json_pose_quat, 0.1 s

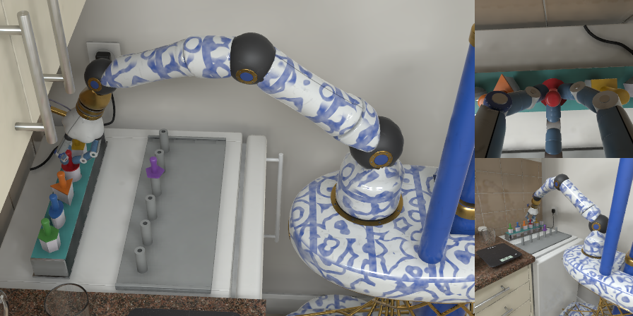R 729 -45 971, 41 -1 -91, -49 -85 -21, 13, tips 0 -16 146, 14 6 146, -11 6 146. Base. Camera 278 1158 2091, 4 -74 -68, -100 -6 0
{"arm": {"position": [0.729, -0.045, 0.971], "rotation": [0.053, -0.939, 0.273, -0.204], "gripper": 0.013, "thumb": [0.000, -0.016, 0.146], "index": [0.014, 0.006, 0.146], "middle": [-0.011, 0.006, 0.146]}, "base": [0.000, 0.000, 0.000]}

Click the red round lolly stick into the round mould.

{"arm": {"position": [0.729, -0.045, 0.973], "gripper": 0.016, "thumb": [0.000, -0.018, 0.145], "index": [0.015, 0.007, 0.145], "middle": [-0.012, 0.007, 0.145]}}
